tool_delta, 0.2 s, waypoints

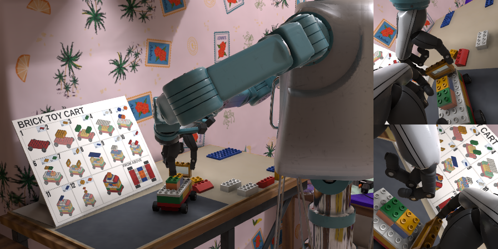R -31 471 1489, 1 100 1, -97 1 24, 38, tips 18 11 124, 13 82 125, 6 45 63. L -50 462 1386, 0 100 0, 11 0 -99, 28, tips 16 -17 107, 16 -76 108, 6 -44 74. Base. Camera 585, -1 23 97, 100 2 0

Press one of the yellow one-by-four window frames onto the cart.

R500500500500500500485t502539490i507461489m500500500 L502495518500500508500t500500500i500500500m500500499 B500500500
